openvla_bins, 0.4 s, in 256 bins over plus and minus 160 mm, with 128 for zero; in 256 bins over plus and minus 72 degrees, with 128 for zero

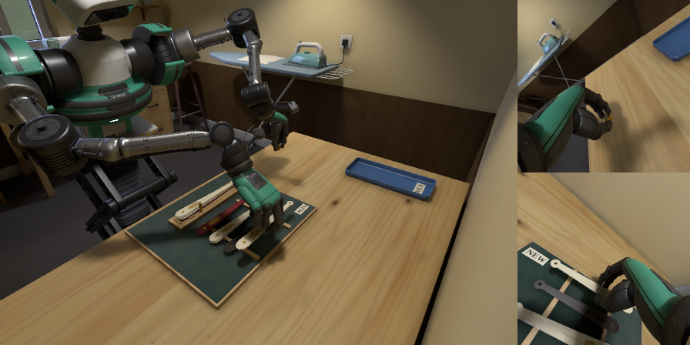R 15 115 664, 1 85 52, 78 32 -54, 17, tips 15 30 125, 24 61 126, 7 63 125, -9 40 62, -21 39 56. L 63 -89 949, 2 84 54, -51 47 -72, 11, tips 15 -33 124, 24 -59 125, 6 -59 125, -10 -41 61, -21 -40 56. Base. Camera 508, -1 -85 -52

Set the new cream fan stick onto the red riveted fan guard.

80 106 161 128 128 128 5 128 128 128 128 128 128 128 128 128 128 128 128 128 128 127 128 128 128 128 128 128 0 128 128 128 128 128 128 128 128 128 128 128 128 128 128 128 128 128 128
